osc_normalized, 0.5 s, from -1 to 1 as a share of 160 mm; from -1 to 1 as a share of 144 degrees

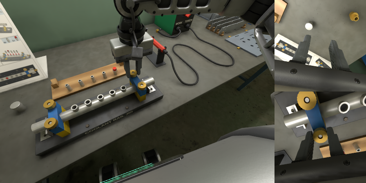R 390 -94 106, 0 0 -100, -10 99 0, 27. L 362 332 216, 8 6 -99, -56 83 0, 37. Base. Head -17 54. Camera 110 -22 384, 57 -18 -80, -30 -95 0

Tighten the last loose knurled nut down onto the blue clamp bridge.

[-0.001, -0.002, 0.002, 0.001, 0.000, -0.125, 1.00, 0.000, 0.000, 0.000, 0.000, 0.000, 0.000, 0.32, 0.000, 0.000, 0.000, 0.000, 0.000]
